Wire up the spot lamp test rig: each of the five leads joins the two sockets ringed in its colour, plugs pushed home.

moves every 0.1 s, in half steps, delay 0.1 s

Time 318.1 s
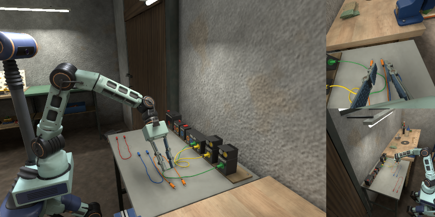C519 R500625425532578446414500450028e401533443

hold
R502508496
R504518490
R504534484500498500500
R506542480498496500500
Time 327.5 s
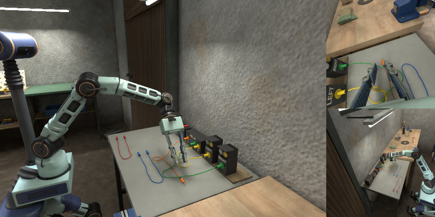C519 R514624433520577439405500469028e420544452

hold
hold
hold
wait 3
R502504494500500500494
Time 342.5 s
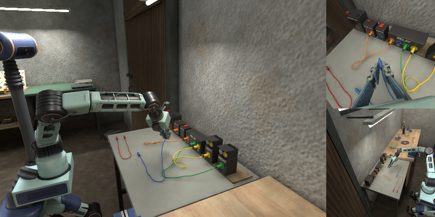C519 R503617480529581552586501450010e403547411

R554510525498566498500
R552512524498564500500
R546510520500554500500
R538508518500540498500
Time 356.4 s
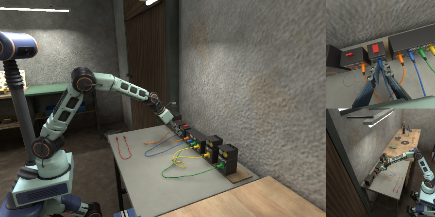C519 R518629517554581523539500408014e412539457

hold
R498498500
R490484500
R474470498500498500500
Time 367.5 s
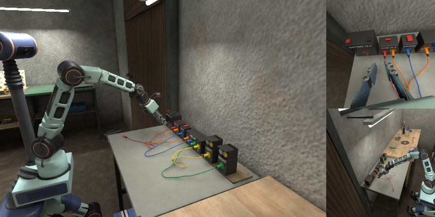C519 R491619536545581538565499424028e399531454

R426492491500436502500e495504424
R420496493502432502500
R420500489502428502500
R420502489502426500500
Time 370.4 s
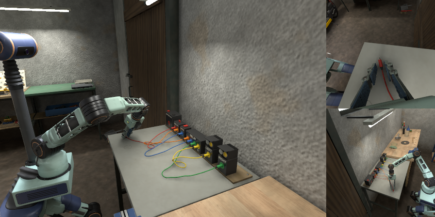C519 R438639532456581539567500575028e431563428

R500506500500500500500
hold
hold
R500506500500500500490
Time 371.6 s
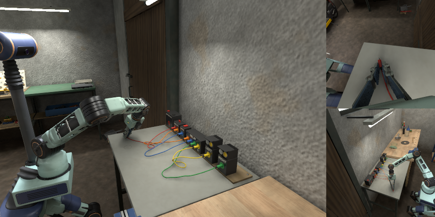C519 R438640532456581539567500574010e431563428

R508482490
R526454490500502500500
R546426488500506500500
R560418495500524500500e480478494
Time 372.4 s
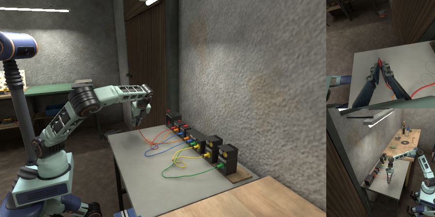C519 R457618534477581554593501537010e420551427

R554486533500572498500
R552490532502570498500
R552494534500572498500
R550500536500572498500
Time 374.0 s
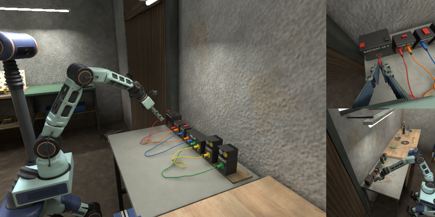C519 R492621557555581522538500408010e403535476

hold
R500500500
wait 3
R502514500
R502526502
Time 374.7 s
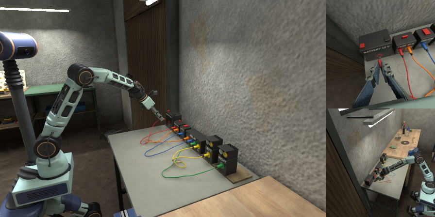C519 R492622557555581522539499408010e404536476

R506532502
R510530504
R516524506
R518516508
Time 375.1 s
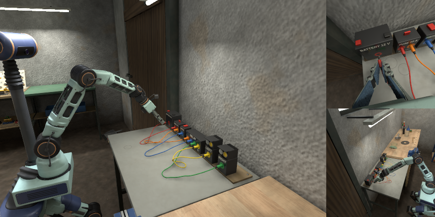C519 R495629558555581522539499408010e407538479

R520506508
R520502508
R522498508
R522498508
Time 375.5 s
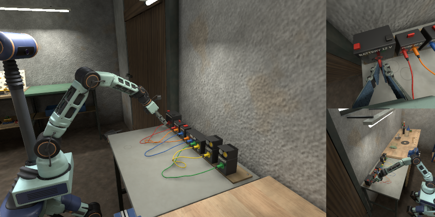C519 R498630560554581522539499408010e410541480

R528498508
R530498510
R530496510
R530494506
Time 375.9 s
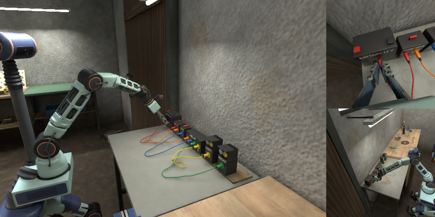C519 R500629561552583521539499408011e413543481

R528498506
R524500506
R514500502
R502500498
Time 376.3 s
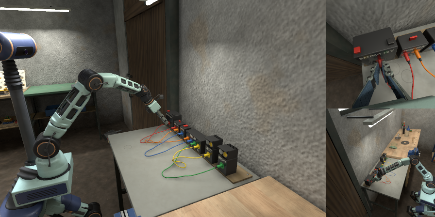C519 R500629561553582522539500408010e412543481

R500500498
hold
R502500498500502500500
hold
R502500498500500500517
hold
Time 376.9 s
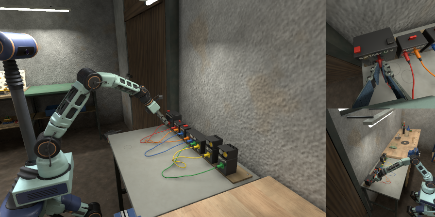C519 R500629561554581522538500408010e411542481

hold
hold
R496498500
R492486498
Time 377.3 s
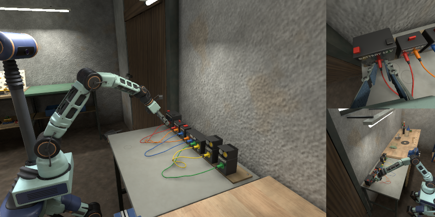C519 R500629560554581522538500408028e411542480

R486468496
R472440490
R456422482
R444414477
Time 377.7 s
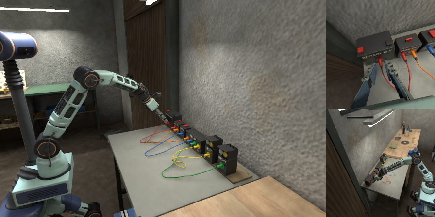C519 R496620559555581523539500408028e404536476

R444424477
R454442482
R464458484
R476474490
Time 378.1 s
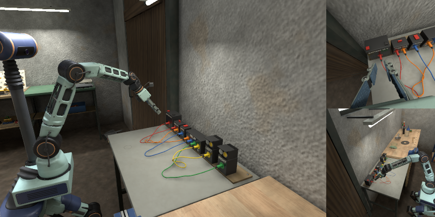C519 R485605554555581523539500408028e392529471

R484482494
R494492498
R498498500
hold
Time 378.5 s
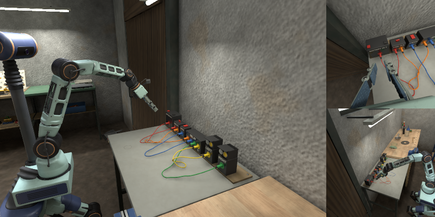C519 R482602553554581522538500408028e390528470

hold
hold
hold
hold
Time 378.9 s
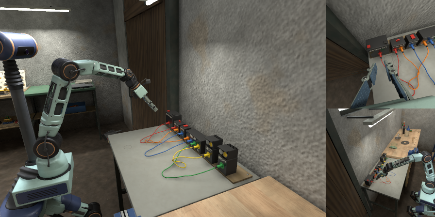C519 R482602553554581522538500408028e390528470

hold
hold
hold
hold
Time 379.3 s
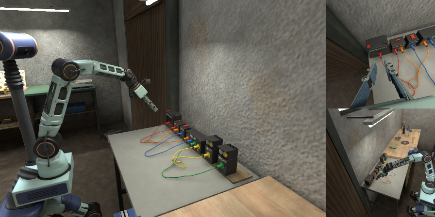C519 R482602553554581522538500408028e390528470

done
